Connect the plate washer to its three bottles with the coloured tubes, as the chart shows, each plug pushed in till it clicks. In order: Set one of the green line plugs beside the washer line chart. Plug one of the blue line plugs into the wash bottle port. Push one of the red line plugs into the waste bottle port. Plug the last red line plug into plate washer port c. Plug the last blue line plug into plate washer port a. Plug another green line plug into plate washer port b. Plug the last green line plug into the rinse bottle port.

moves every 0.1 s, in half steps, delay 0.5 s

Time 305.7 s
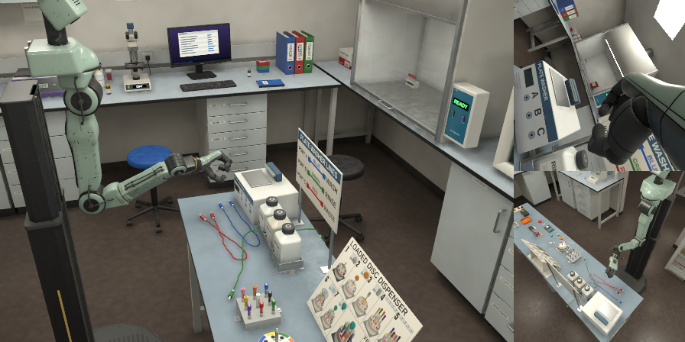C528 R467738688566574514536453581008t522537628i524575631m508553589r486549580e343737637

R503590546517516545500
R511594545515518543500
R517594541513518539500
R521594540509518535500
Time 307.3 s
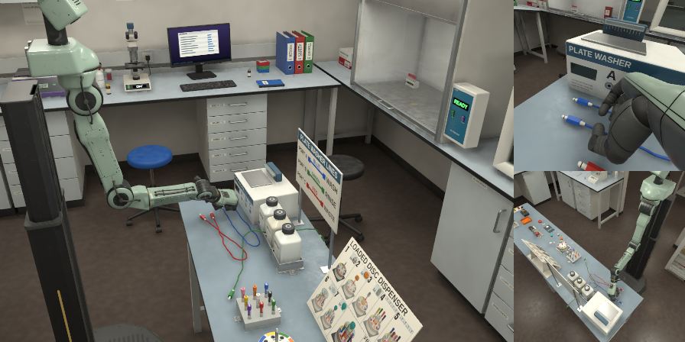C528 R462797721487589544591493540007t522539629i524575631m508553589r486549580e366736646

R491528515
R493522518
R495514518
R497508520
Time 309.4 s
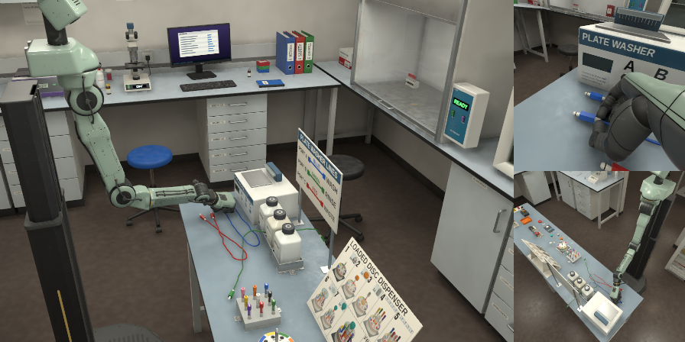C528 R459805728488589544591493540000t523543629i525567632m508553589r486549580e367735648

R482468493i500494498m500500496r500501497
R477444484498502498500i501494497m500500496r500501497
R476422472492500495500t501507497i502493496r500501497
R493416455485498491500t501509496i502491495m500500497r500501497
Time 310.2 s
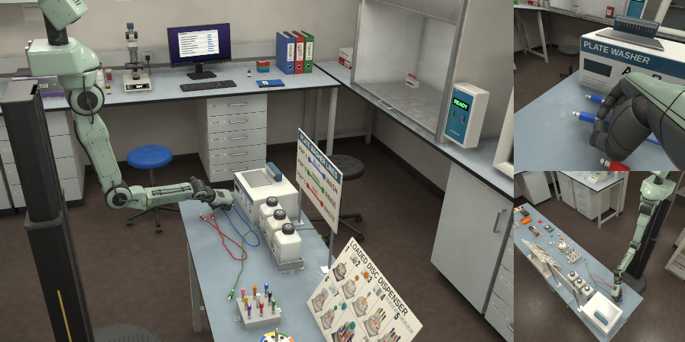C528 R456799726489589543592493539000t523545628i525565631m508553579r486549571e362736645

R554438424468498478500
R556442422466500477500t502515492
R558444422465500479500
R562448424465498479500
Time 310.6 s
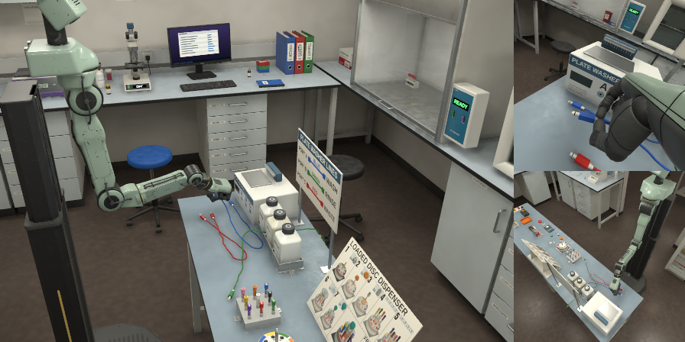C528 R459782713499596528590489541000t523545628i526564630m508554576r486551568e357737642

R564450422468498478500
R564454422468500478500
R566456423466500477500
R566460423466500477500
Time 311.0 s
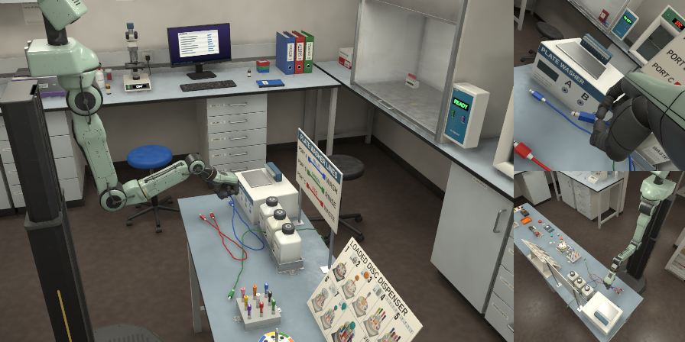C528 R469770698513599508588485545000t522545628i527564631m508554576r486552567e360737643

R568462423468500478500
R570468423466500477500
R572470421466500477500
R572472421466498477500
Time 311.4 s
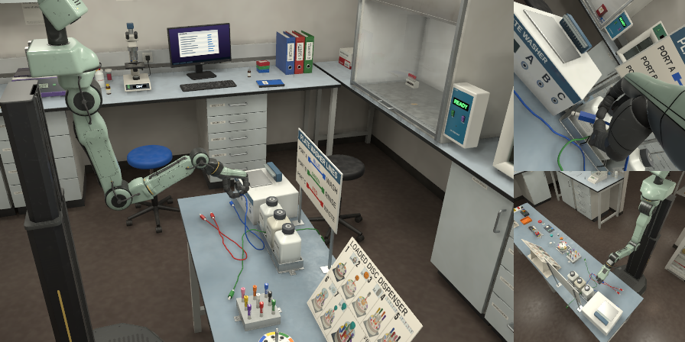C528 R485758677530594481585483550000t522546628i526564631m508554576r486552567e366736644

R574474423468498476500
R576480425468500476500
R576482425468500478500
R571486433470498478500
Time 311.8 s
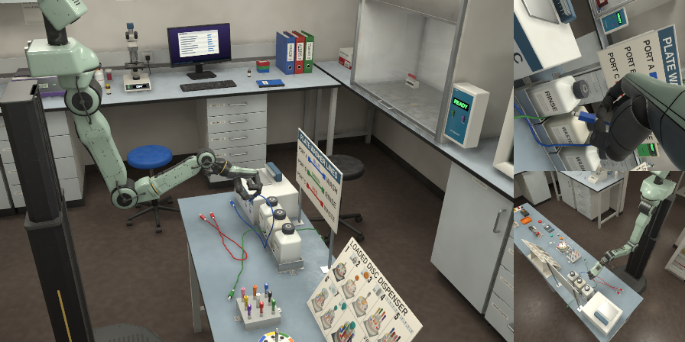C528 R500749659544580459582482554000t522546628i526564631m508554576r486552567e373735644

R562490440473498480500
R545504455481498487500
R526522476489498491500
R513526491
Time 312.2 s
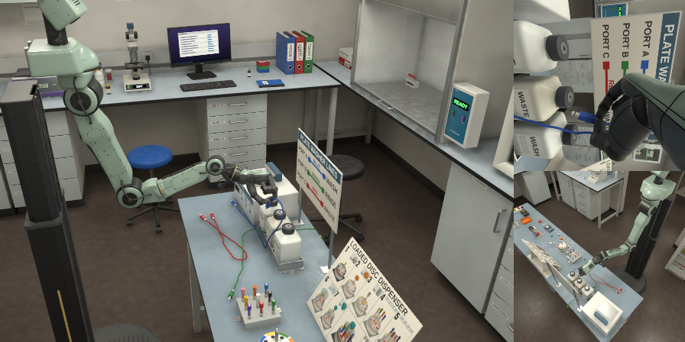C528 R514743643555563444579483559000t522546628i526564631m508554576r486552567e380733643

R504514498498500498500
Rt502511495i501489494
Rt501507497i500493497
Ri499493496
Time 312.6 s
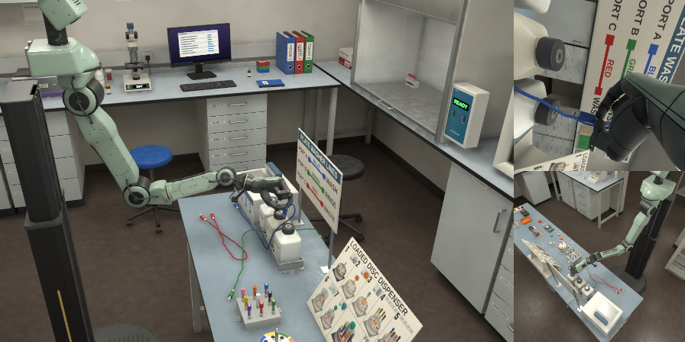C528 R530740628563540433576485563000t522546628i526564631m508554576r486552567e387731641

hold
hold
hold
R500504500497500492500
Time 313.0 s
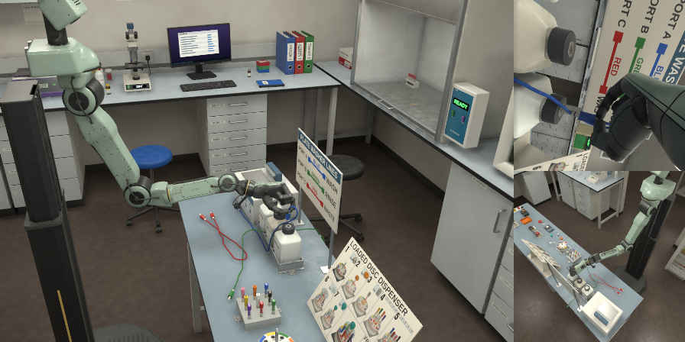C528 R531744626563537432576485563000t523546629i527564631m508554576r486552567e387730640

R500508500493500483500
R498512502493500483500t502508496i502492495
R500508502495500486500t502507497i502492496
R500508502495500488500
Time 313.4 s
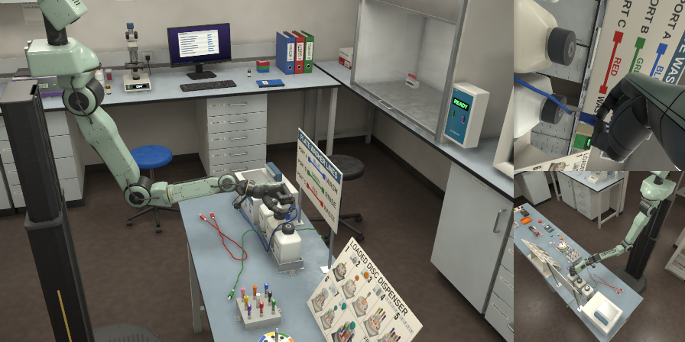C528 R531744626564537432576485563000t521545629i525564631m508554576r486552567e387730640

R500506502
hold
hold
R498502502
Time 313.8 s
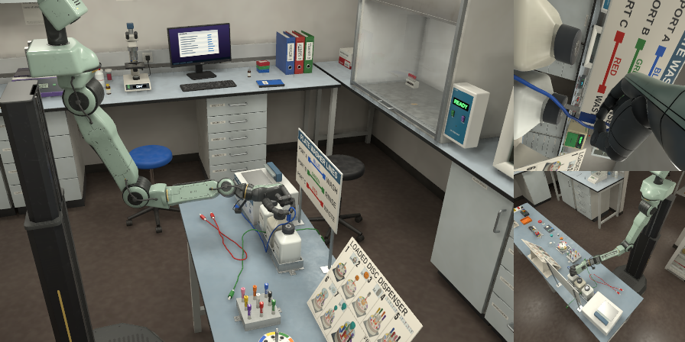C528 R531744626566529431575481564000t521545629i525564631m508554576r486552567e385731641

R498506502
R500510502
R500510500
R500510500
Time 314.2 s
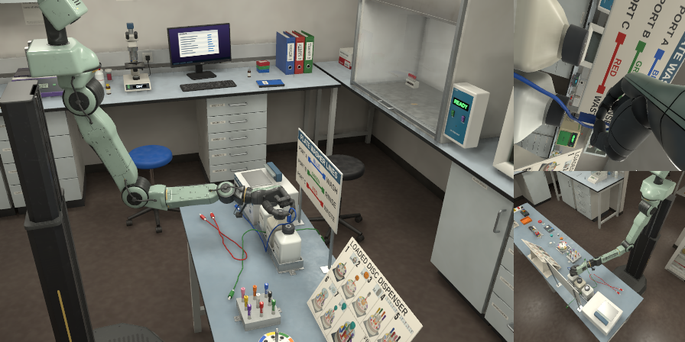C528 R532745627568524431574478564000t522545629i526564632m508554576r486552567e385731641

R500510500
R500508500
R500506500
hold
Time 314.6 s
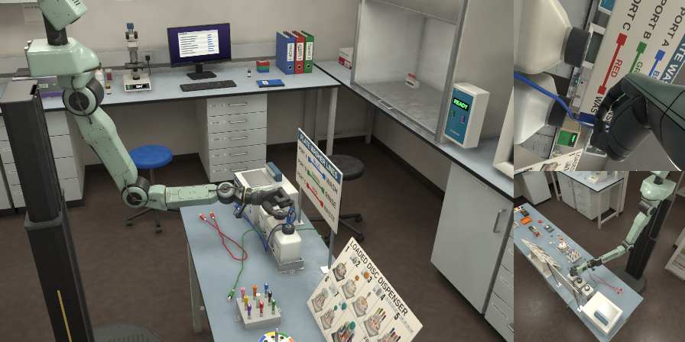C528 R531747627568524430574478564000t522545629i526564632m508554576r486552567e385731641

Rt502509496i501491495
Rt502511495i501490494
Rt502512494i501488493
Rt502513493i501487492
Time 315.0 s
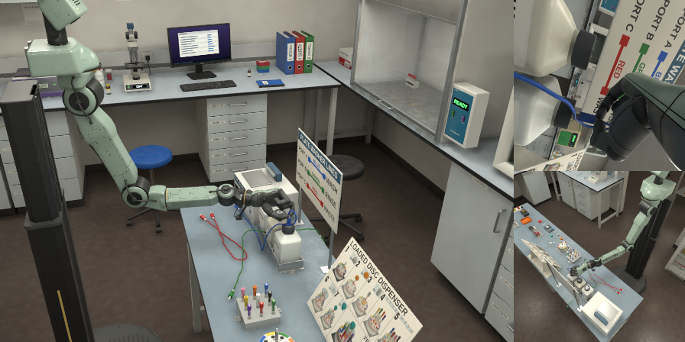C528 R531748627568524430574478564000t522545629i526564632m508554576r486552567e385731641

Rt503515492i502485491
R500504498i502485490
R500512498
R500518500
